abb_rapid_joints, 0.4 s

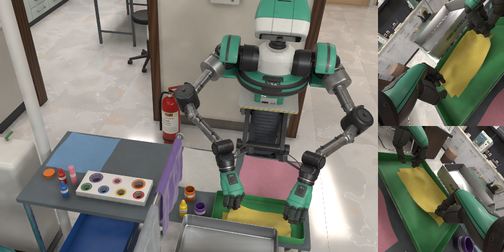R joints 74 32 -73 73 64 -52 12, 645 -95 56, 1 2 -100, 87 49 2, 0, tips 14 48 123, 22 47 125, 6 53 127, -13 47 122, -28 49 110. L joints 68 29 -66 74 51 -57 22, 651 104 48, 0 0 -100, -94 34 -1, 17, tips 14 -31 124, 22 -62 126, 3 -62 125, -13 -63 122, -28 -64 110. Torso joints 258. Base. Camera 1622 -86 1115, -79 -15 -59, -19 98 1
T_ROB_R: MoveAbsJ [73.9,31.6,-73.1,73.5,64.0,-51.5,12.2], vmax, fine, tool0;
T_ROB_R: g_MoveTo 0.0;
T_ROB_R: Set_thumb [13.6,48.0,122.8];
T_ROB_R: Set_index [22.1,47.2,124.7];
T_ROB_R: Set_middle [5.9,53.1,127.3];
T_ROB_R: Set_ring [-12.6,47.1,121.7];
T_ROB_R: Set_little [-27.7,48.6,109.5];
T_ROB_L: MoveAbsJ [68.5,29.3,-65.6,73.8,50.9,-57.0,22.5], vmax, fine, tool0;
T_ROB_L: g_MoveTo 16.6;
T_ROB_L: Set_thumb [14.1,-30.9,123.5];
T_ROB_L: Set_index [22.3,-62.5,125.8];
T_ROB_L: Set_middle [3.1,-62.4,125.2];
T_ROB_L: Set_ring [-12.5,-62.9,122.0];
T_ROB_L: Set_little [-27.7,-64.2,109.5];
Set_torso [258.0];
Set_base [0.0,0.0,0.0];

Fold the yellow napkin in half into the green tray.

T_ROB_R: Set_thumb [21.8,87.3,96.3];
T_ROB_R: Set_index [17.3,23.6,111.4];
T_ROB_R: Set_middle [4.8,36.7,117.8];
T_ROB_R: Set_ring [-12.6,47.0,121.7];
T_ROB_R: Set_little [-27.6,48.6,109.5];
T_ROB_L: MoveAbsJ [67.4,28.4,-65.9,72.6,48.2,-56.5,25.8], vmax, fine, tool0;
T_ROB_L: g_MoveTo 28.2;
T_ROB_L: Set_thumb [15.2,-25.0,124.5];
T_ROB_L: Set_index [21.4,-68.2,125.8];
T_ROB_L: Set_middle [3.5,-68.6,125.1];
T_ROB_L: Set_ring [-12.6,-68.0,122.0];
T_ROB_L: Set_little [-27.7,-71.0,109.4];
Set_base [0.0,0.1,0.0];
